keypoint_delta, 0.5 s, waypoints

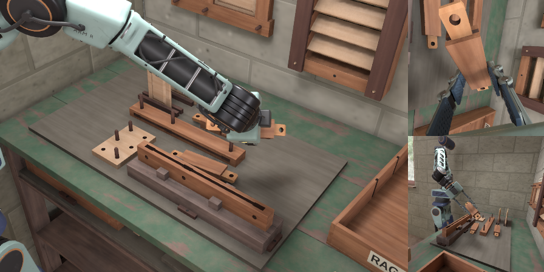R 122 662 863, 22 68 70, 4 -72 69, 44. Base. Camera 878, 1 62 78, 100 -2 0

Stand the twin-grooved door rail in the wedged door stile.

R450504489493474534547485487 B500500500
